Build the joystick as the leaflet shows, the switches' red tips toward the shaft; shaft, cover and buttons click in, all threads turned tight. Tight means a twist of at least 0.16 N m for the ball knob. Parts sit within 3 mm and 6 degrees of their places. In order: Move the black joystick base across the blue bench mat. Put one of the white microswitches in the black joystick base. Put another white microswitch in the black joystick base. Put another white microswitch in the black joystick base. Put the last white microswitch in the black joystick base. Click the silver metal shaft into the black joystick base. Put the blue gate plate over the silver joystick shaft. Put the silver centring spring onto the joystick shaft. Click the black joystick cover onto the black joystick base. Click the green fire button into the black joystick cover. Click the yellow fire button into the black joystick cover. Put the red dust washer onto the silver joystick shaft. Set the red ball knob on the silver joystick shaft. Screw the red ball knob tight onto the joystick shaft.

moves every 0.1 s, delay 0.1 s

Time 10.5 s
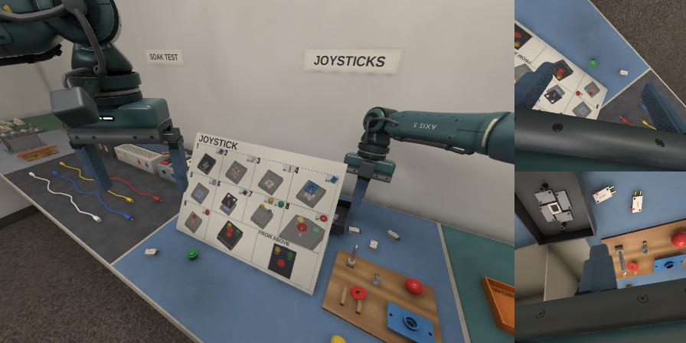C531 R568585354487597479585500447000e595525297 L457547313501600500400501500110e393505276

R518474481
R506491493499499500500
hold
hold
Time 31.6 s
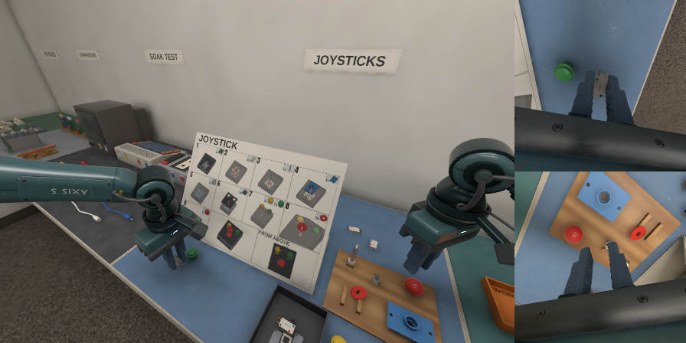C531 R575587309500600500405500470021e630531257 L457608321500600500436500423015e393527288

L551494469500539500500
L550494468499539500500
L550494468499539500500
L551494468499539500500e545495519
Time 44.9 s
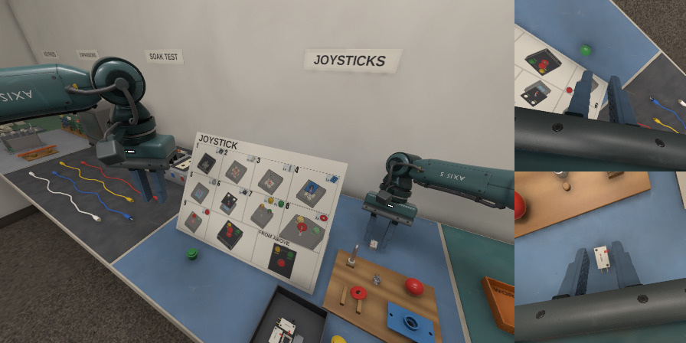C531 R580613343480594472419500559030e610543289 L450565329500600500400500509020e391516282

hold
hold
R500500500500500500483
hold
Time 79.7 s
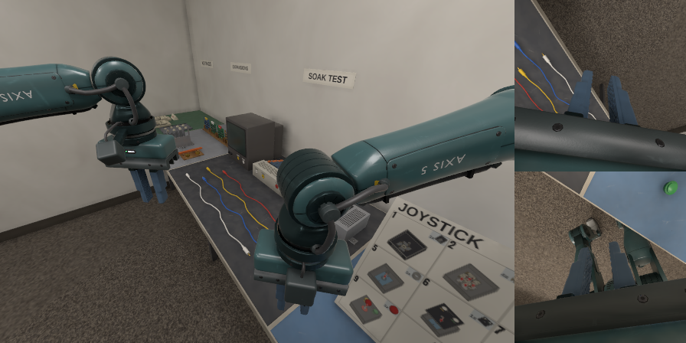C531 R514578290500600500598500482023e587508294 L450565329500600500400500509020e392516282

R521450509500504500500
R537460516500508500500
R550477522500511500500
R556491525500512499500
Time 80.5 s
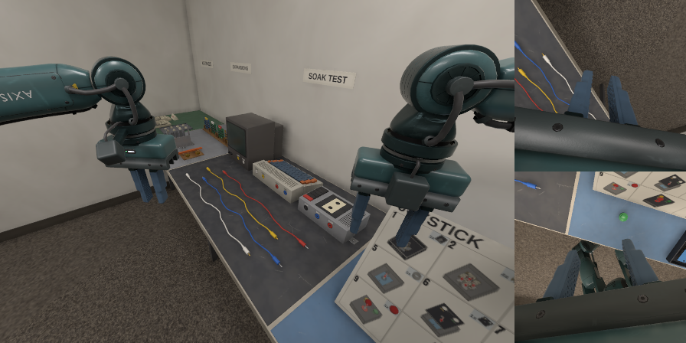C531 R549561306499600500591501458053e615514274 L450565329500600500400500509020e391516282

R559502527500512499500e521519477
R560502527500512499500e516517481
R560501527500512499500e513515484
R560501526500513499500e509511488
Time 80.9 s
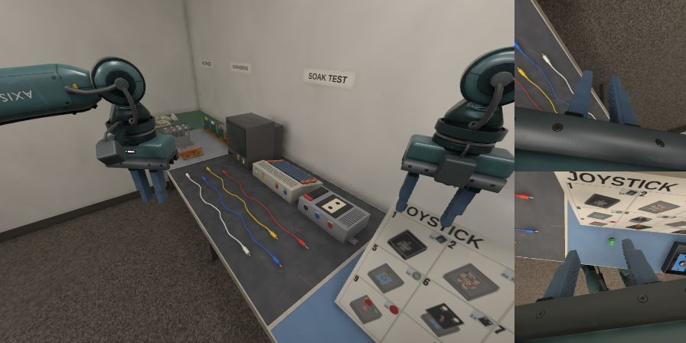C531 R578561318499600500580501441053e626523263 L450565329500600500400500509020e391516282

R560502526501513499500e506508491
R560502527501512499500
R560503527500512499500
R558507526500512498500
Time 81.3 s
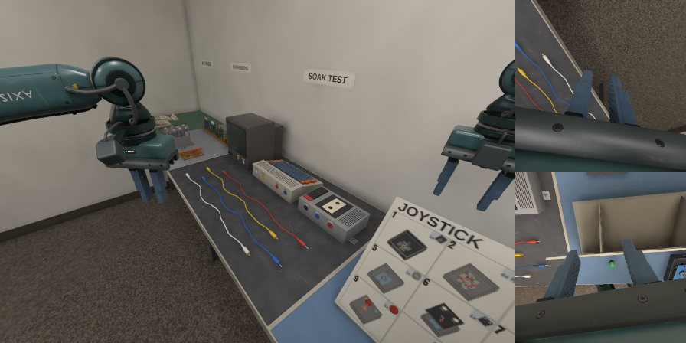C531 R600561327498600500570501429053e627526260 L450565329500600500400500509020e391516282

R553521524500511498500
R543538519500509499500
R527553512501506499500
R513562506e503513500
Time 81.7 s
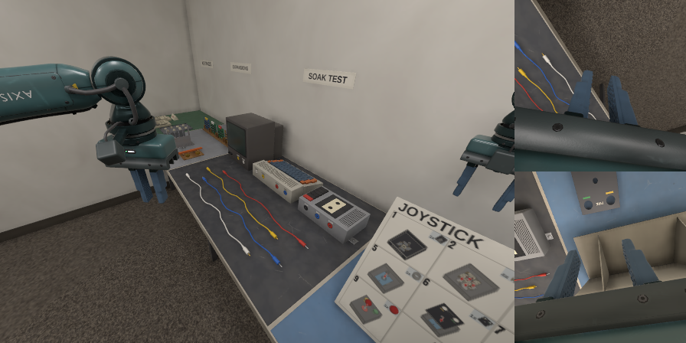C531 R620572336498600499559500419053e627529263 L450565329500600500400500508020e391516282

R504565502e503514499
R500564500500500499500e502517501
R500565499e500515504
R500563499
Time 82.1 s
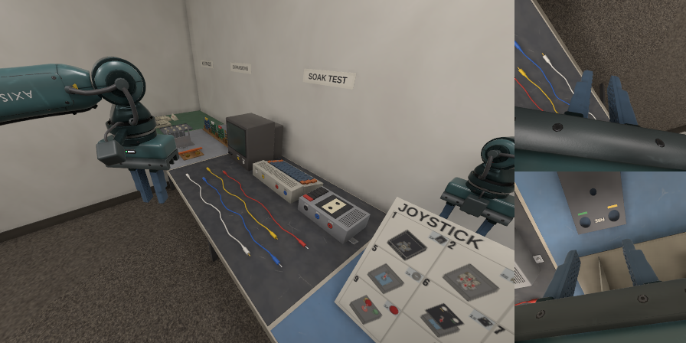C531 R621599337500600499558500418053e628536263 L450565329500600500400500509020e391516282

R500555500
R499547500
R500533500
R500521499
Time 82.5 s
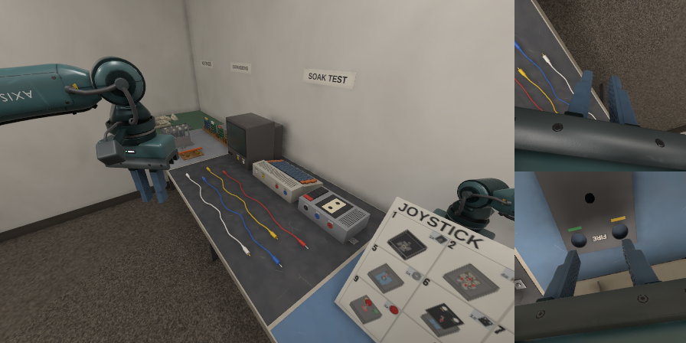C531 R621623337500600500558500418053e627542267 L450565329500600500400500508020e391516282

R500510500
hold
hold
hold
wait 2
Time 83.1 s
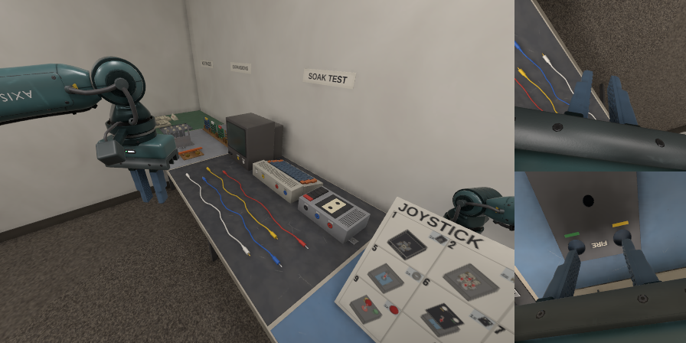C531 R621625337500600500558500418053e626543267 L450565329500600500400500508020e391516282

R500499499
hold
hold
hold
R500507501
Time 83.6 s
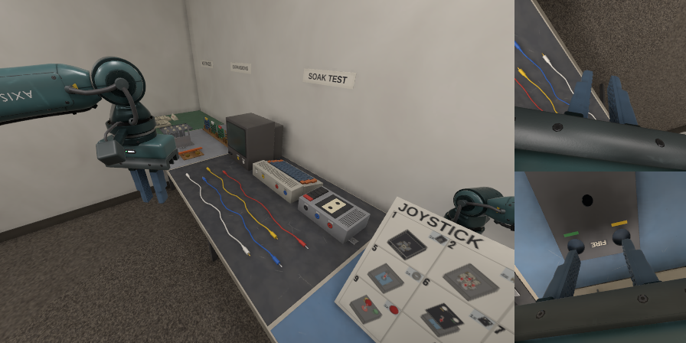C531 R621625337500600500558500418053e627543267 L450565329500600500400500509020e392516282

R500513501
R500516501
R500515501
R500513501
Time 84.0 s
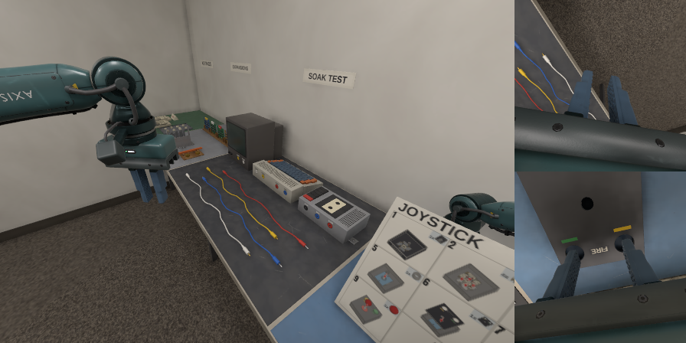C531 R621631337500600500558500418053e625545269 L450565329500600500400500509020e391516282

R500510500
R500505500
hold
R500500500
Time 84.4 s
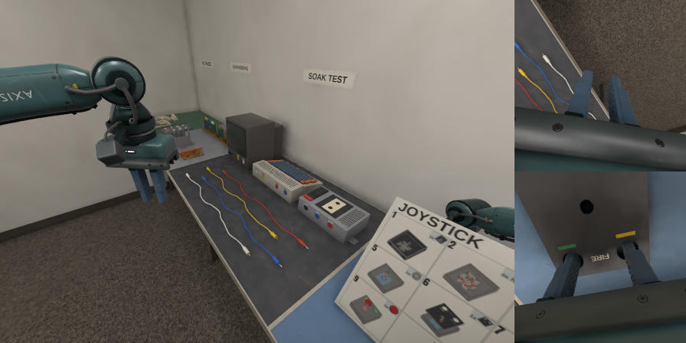C531 R621634337500600500558500418053e625546270 L450565329500600500400500509020e392516282

hold
R500500500500501500489
hold
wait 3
R500500500500500500493
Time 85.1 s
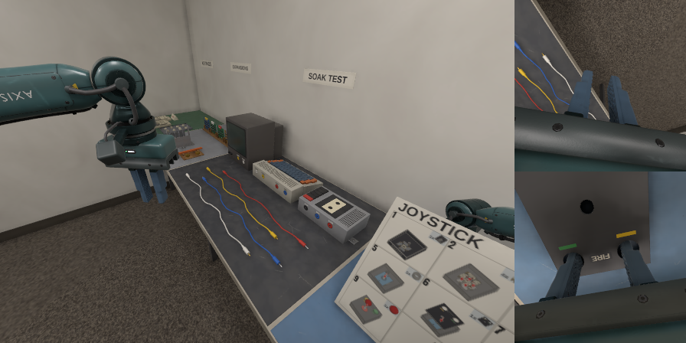C531 R621634337500600500557500418048e625546270 L450565329500600500400500509020e391516282

R500500500500500500504
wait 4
R500491500
R500480500
R500464501
R500453500
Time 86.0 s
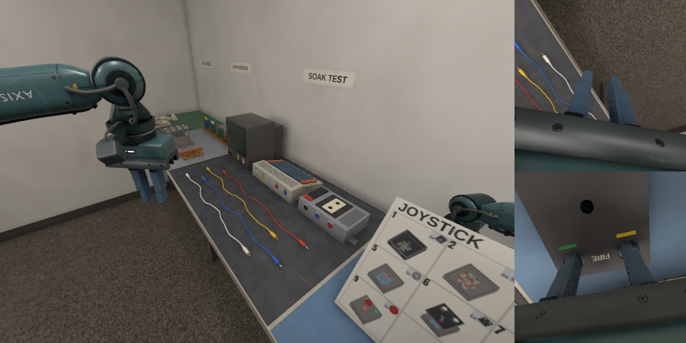C531 R621626337500600500557500418048e626544268 L450565329500600500400500508020e391516282

R500452501
R500458500e503487492
R500470500e501489496
R500481500
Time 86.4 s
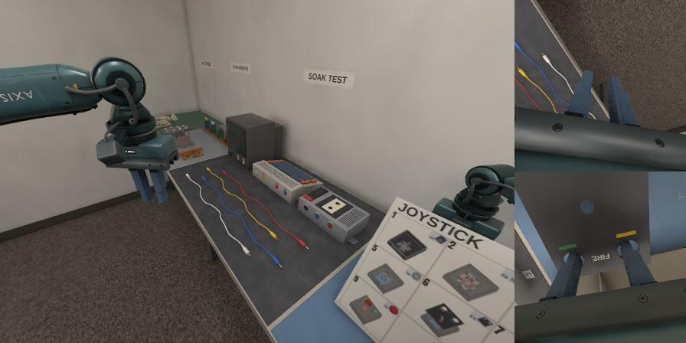C531 R622608337500600500557500418048e628538264 L450565329500600500400500509020e391516282

R500492500
R500497501
hold
hold
hold
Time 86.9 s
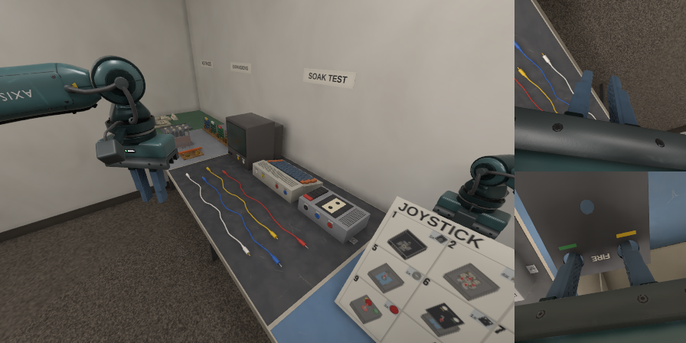C531 R621606337500600500557500418048e628537264 L450565329500600500400500508020e392516282

hold
R500498500e500498499 L500498500e500497500
R500492500e500492499 L500492500e500491500
R500484500e500484499 L500484500e500484500
R500476500e500479499 L500477500e500479500
R500473500e500477499 L500474500e500477500
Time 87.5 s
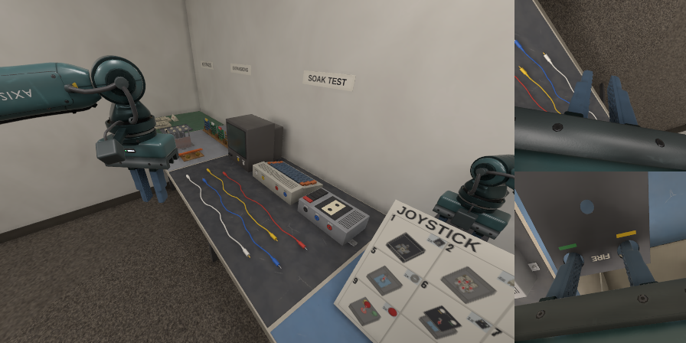C531 R621605337500600500557500418048e628536264 L450565329500600500400500508020e392514282

R500475500e500477499 L500474500e500477500
R500477500e500477499 L500476500e500478500
R500479500e500478499 L500479500e500479500
R500480500e500479500 L500481500e500479500
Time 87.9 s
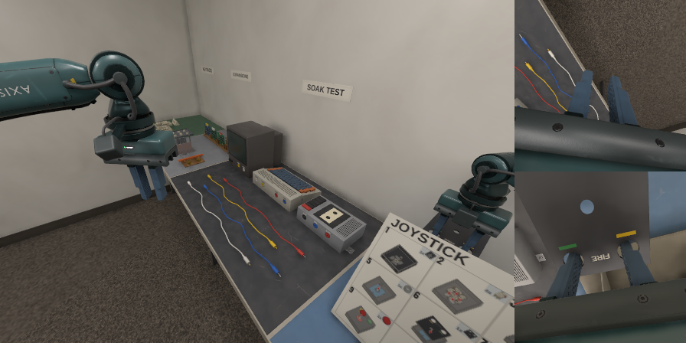C531 R621604337500600500557500418048e628536264 L450563329500600500400500509020e392514282

R500486500e500480501 L500486500e499481500
R500493500 Le499489500
R500499500
hold
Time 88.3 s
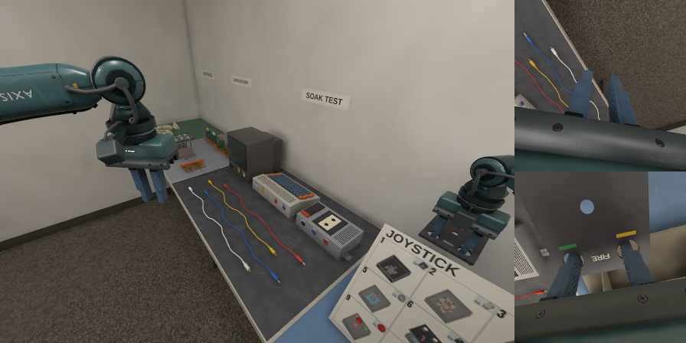C531 R622606337500600500557500418048e628538264 L450566329500600500400500509020e391516282

hold
hold
hold
B500500495
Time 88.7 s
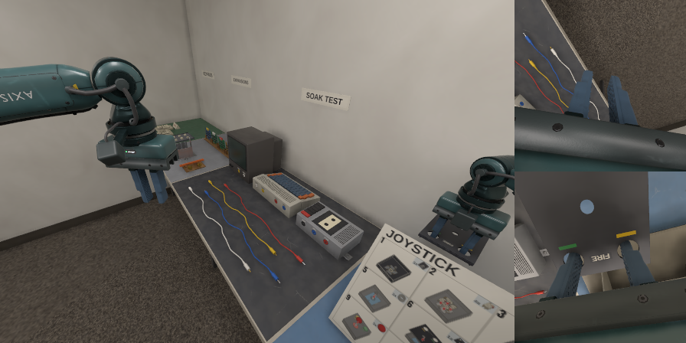C531 R621606337500600500557500418048e628538264 L450565329500600500400500508020e391516282

B500500486
B500501475
B501502465
B502502456
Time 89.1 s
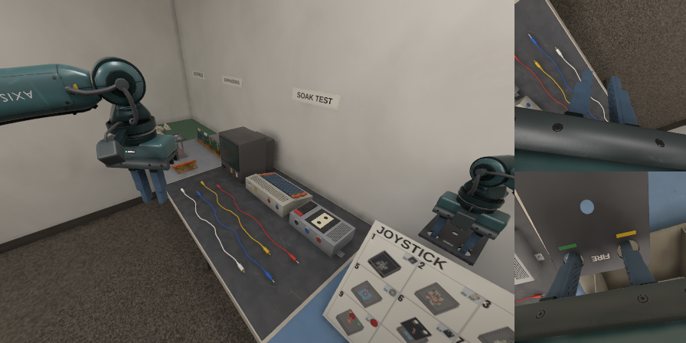C531 R621606337500600500557500418048e628538264 L450565329500600500400500509020e391516282

B502502448
B502503440
B502503433
B503503427
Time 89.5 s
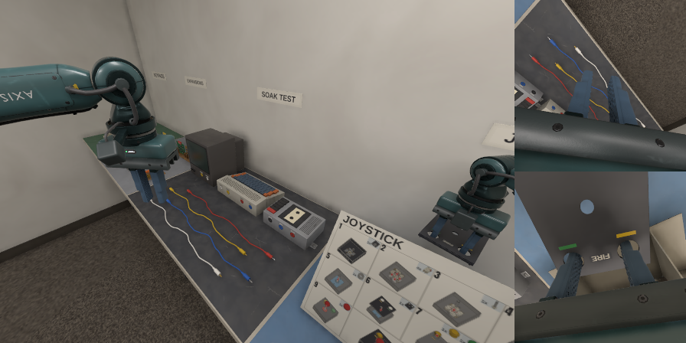C531 R622606337500600500557500418048e628538264 L450565329500600500400500509020e392516282

B503504424
B503504421
B503504419
B503503419
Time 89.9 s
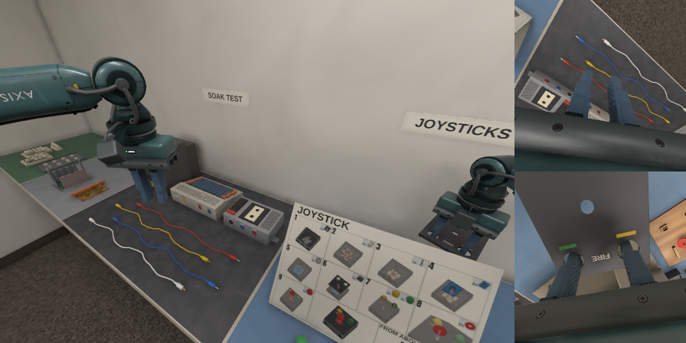C531 R622606337500600500557500418048e628538264 L450565329500600500400500508020e392516282

B503503419
B503503422
B503504425
B502504430
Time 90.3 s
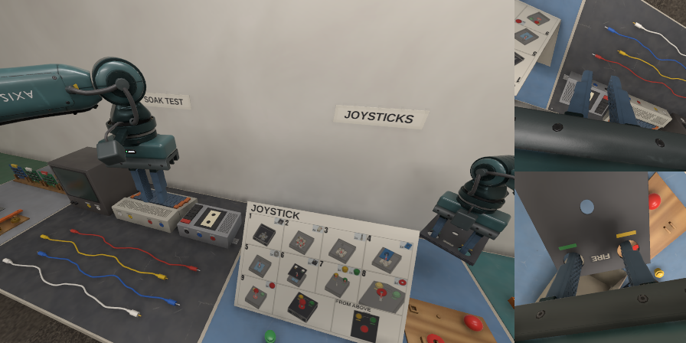C531 R621606337500600500557500418048e627538267 L450565329500600500400500509020e390516279

B502503436
B502502443
B502502451
B501502459
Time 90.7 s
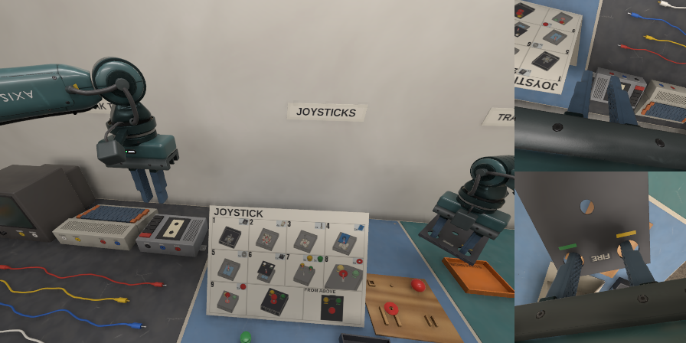C531 R621606337500600500557500418048e628538264 L450565329500600500400500508020e391516282

B501502469
B501501479
B501500489
hold
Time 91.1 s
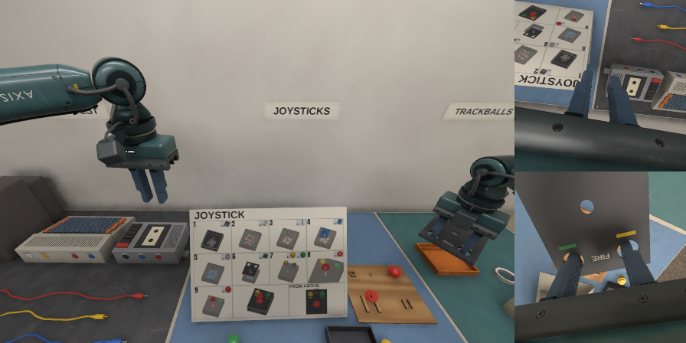C531 R621606337500600500557500418048e628538264 L450565329500600500400500509020e392516282

hold
hold
hold
hold
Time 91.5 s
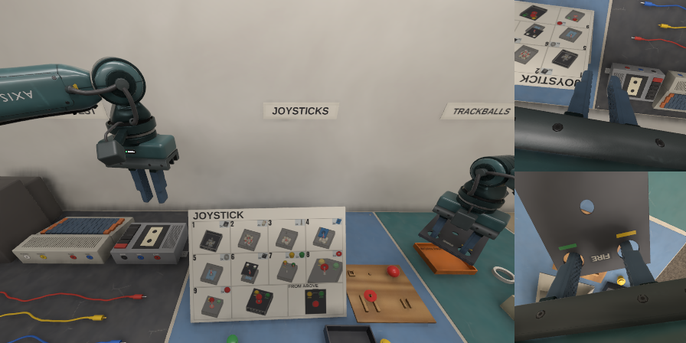C531 R621606337500600500557500418048e628538264 L450565329500600500400500509020e392516282

R497501497500493500500
R492502493500485500500
R486504488500473500500
R482506484500463500500
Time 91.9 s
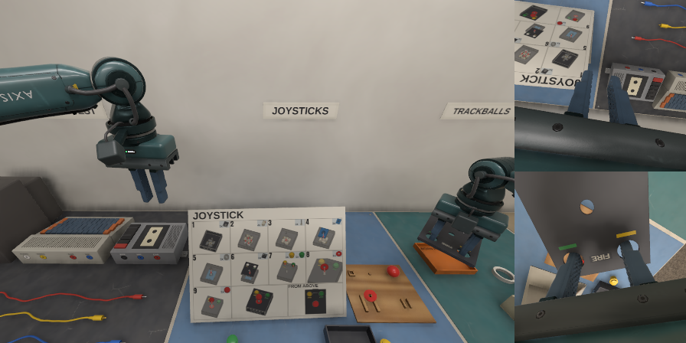C531 R618607335500600500573500432048e629538262 L450565329500600500400500508020e392516282

R478508481500454501500
R475508479500450501500
R474509479500448501500
R473509479500448501500e503500490
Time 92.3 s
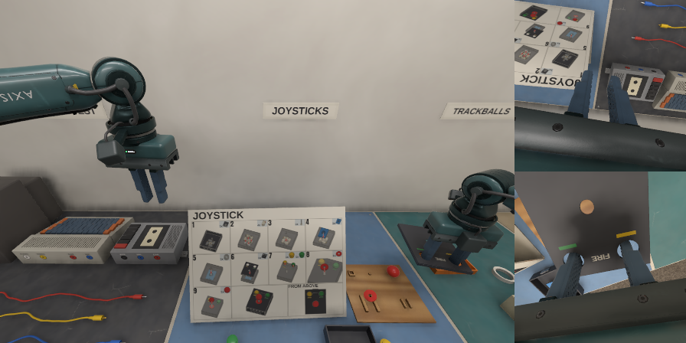C531 R608611326500600500600500497048e631540256 L450565329500600500400500508020e391516282

R473509480500448501500
R473508481500448501500
R473508482500447501500
R472508483500448501500
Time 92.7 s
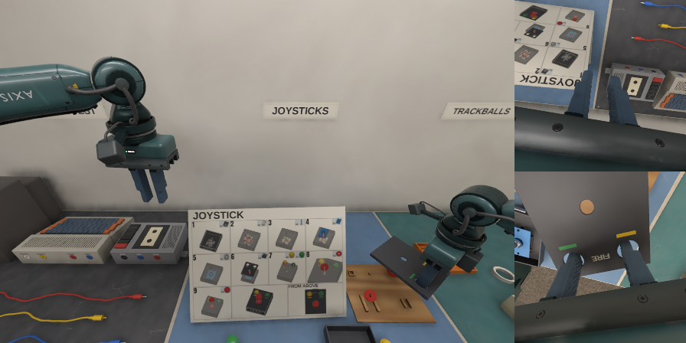C531 R598614319500600500580500561048e632541255 L450565329500600500400500508020e392516282

R472509484500448501500
R471509485500448501500e498497506
R470508486500448501500
R470508487500447500500
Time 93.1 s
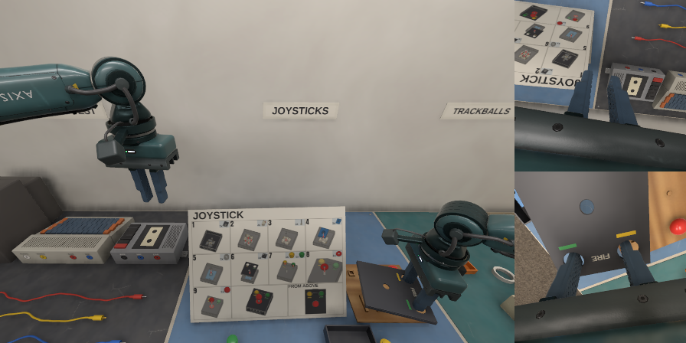C531 R584618312500600500505500600048e631541257 L450565329500600500400500508020e392516282

R469509488500447501500
R468509490500448501500
R468509491500449501500e490496523
R468509492500449501500
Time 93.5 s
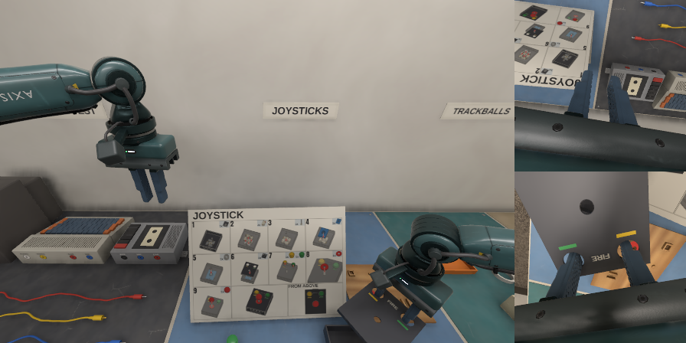C531 R572622308500600500441500581048e628541263 L450565329500600500400500509020e391516282

R469510492500450501500
R471513492500453501500
R477515493500461501500
R482516495500471501500e487501519
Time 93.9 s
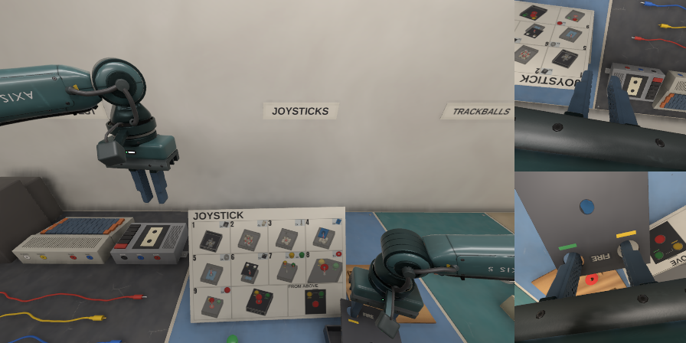C531 R559628304500600500401500517048e621542276 L450566329500600500400500509020e392516282

R490515497500483500500e490502514
R496513499500493500500
R499508500500498500500
hold
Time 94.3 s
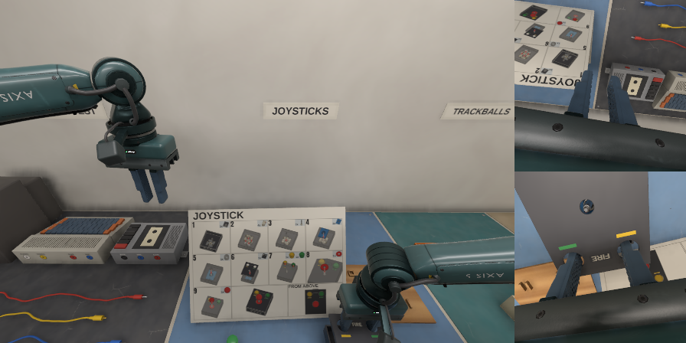C531 R556633303500600500400500501048e618543280 L450566329500600500400500508020e392516282

hold
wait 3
R500500501
hold
hold
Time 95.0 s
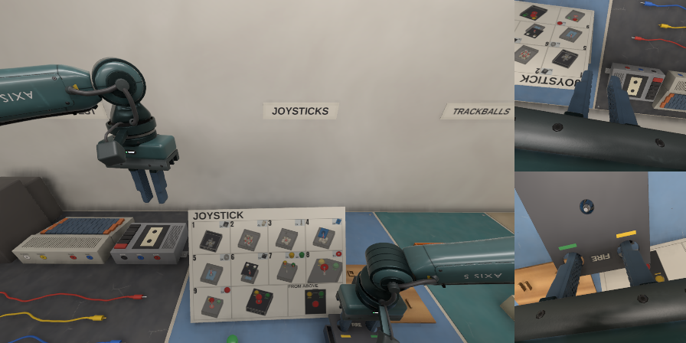C531 R556634304500600500400500501048e618543281 L450566329500600500400500508020e392516282

hold
R502506502500500501500
R503513504e502511497
R503520502500500501500e501517498
R501523501e499515501
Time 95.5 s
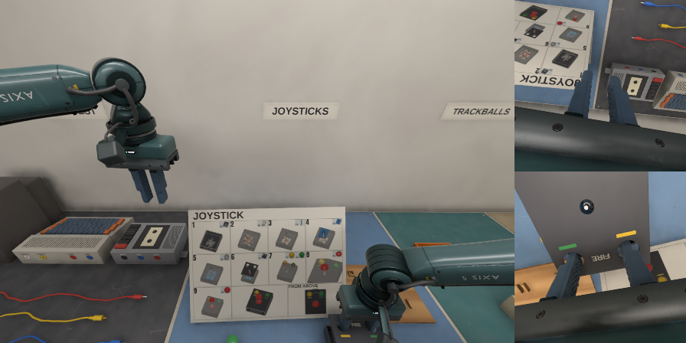C531 R557637305499600500400499501048e618547280 L450566329500600500400500509020e391516282

R500521500
R500516500
R500513499
R500509500
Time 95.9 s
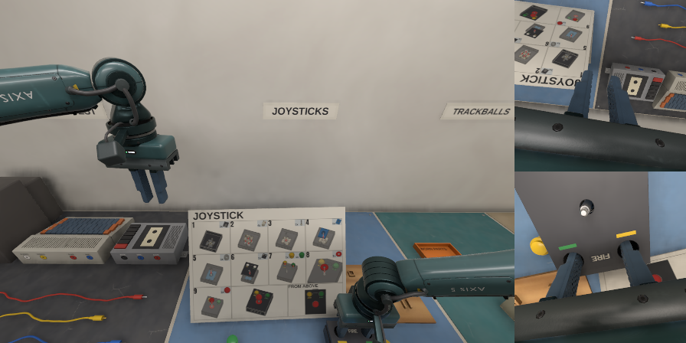C531 R557646305499600500400499501048e617552281 L450566329500600500400500509020e392516282

hold
hold
hold
hold
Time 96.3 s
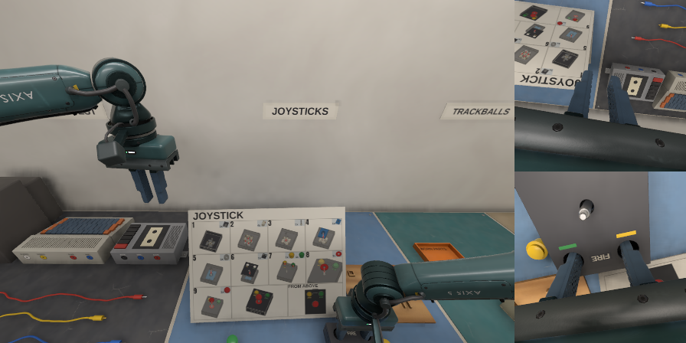C531 R557648305499600500400499501048e616552282 L450566329500600500400500509020e391516282

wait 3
R499500499
hold
hold
R499500499500500500510
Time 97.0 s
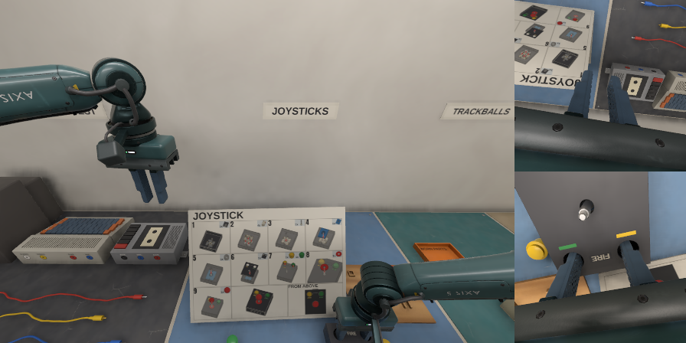C531 R557648305499600501400499501048e616552282 L450566329500600500400500508020e391516282

R499500499500500500505
hold
hold
R500495500
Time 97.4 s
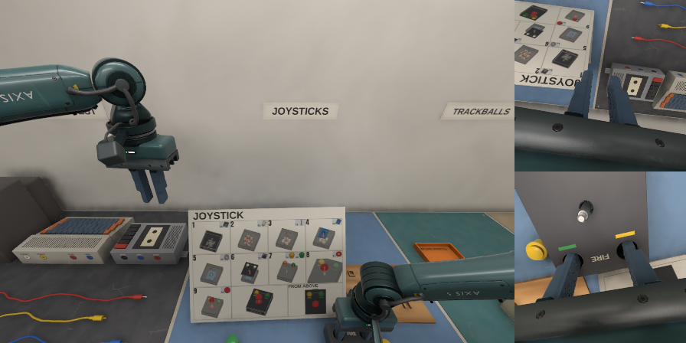C531 R557647305499600501400499501054e616552282 L450566329500600500400500508020e392516282

R500486500
R500483492
R500488478
R500497471
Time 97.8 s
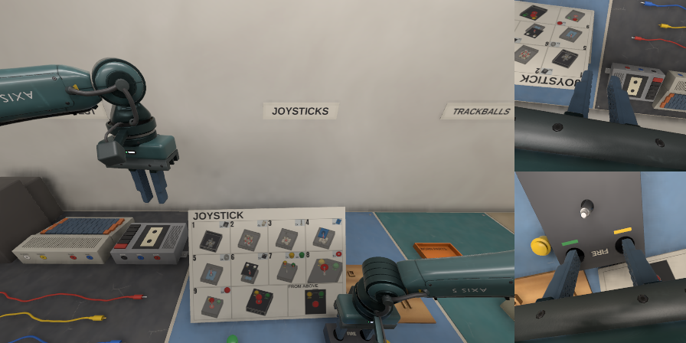C531 R557642302499600501400499501053e619550279 L450566329500600500400500509020e392516282

R500504473499500500500
R500510482
R500514492e499511499
R499515498e498513500
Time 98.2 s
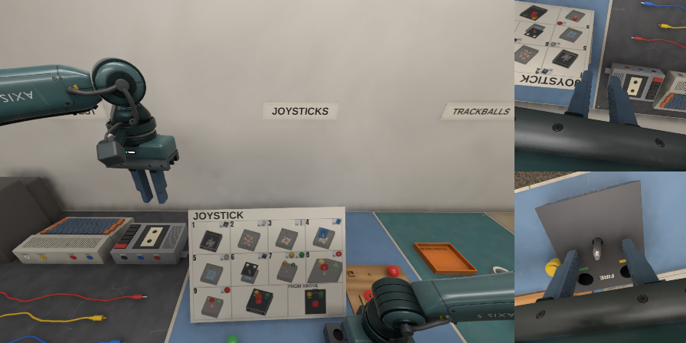C531 R557645293499600500400499501053e620553277 L450566329500600500400500509020e391516282

R500514500e497511501
R500516500e496510502
R500516500e497508502
R500516499499500501500e497508502
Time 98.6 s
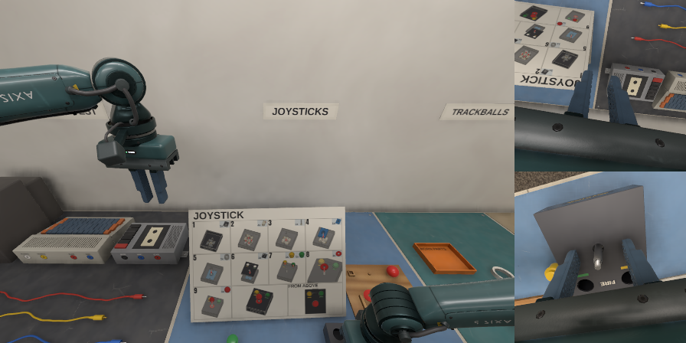C531 R557646293501600501400501501054e620554277 L450566329500600500400500509020e392516282

Re497508502
hold
R500517500
R500519500
R500521500
R501501502500500500500 L501501503
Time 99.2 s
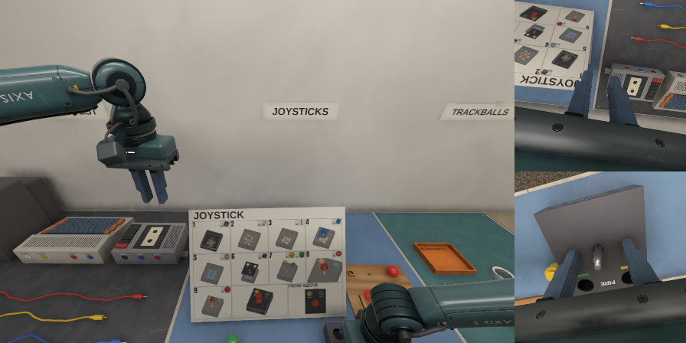C531 R557646294501600501400501501054e620555277 L450566329500600500400500508020e392516283

hold
R500502502
hold
hold
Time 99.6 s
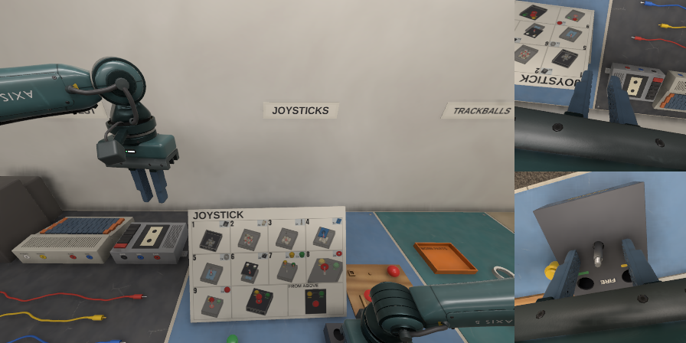C531 R557645294501600501400501501053e620554276 L450565329500600500400500508020e392516282

R499500498499500501500
R499500496498500501500 L500501500
R500505496
R500510498
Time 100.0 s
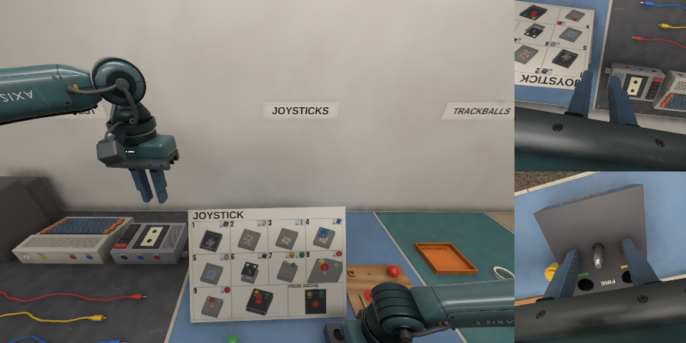C531 R557645293500600500400500501054e620554276 L450566329500600500400500509020e392516282

R500515498
R500519498
R500520498
hold
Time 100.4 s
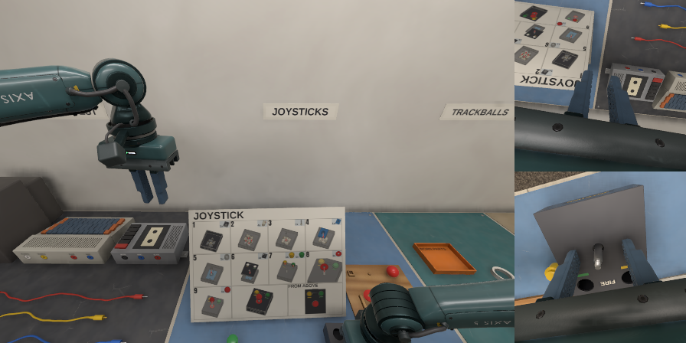C531 R557646294501600501400501501054e620555277 L450566329500600500400500509020e392516283

R501501502500500500500
hold
hold
hold
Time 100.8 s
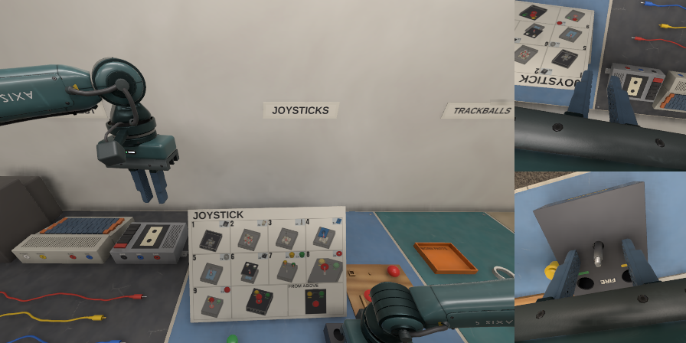C531 R557645293501600501400501501053e620554276 L450565329500600500400500508020e391516282

hold
R499491499
R499479500
R496462502500503500500
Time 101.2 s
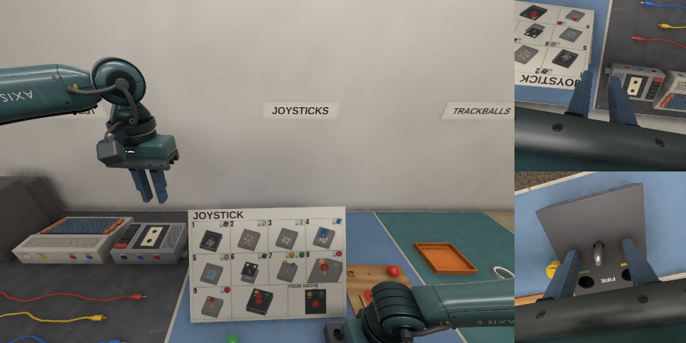C531 R557641293501600501400501501053e621553275 L450566329500600500400500509020e391516282

R489454502500510500472
R471464505499525500500e485488522
R453483507499539499500
R442498508499548499500
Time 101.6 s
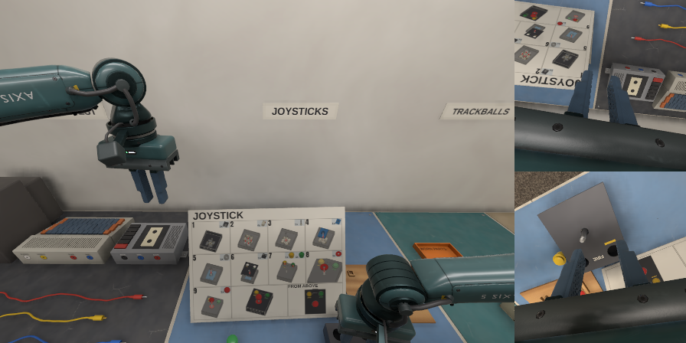C531 R548628295500600501403500526036e620549278 L450566329500600500400500509020e391516282

R438507508499551500500
R438511508500553500500
R438512508500553500500e442525530
R437512509500553500500
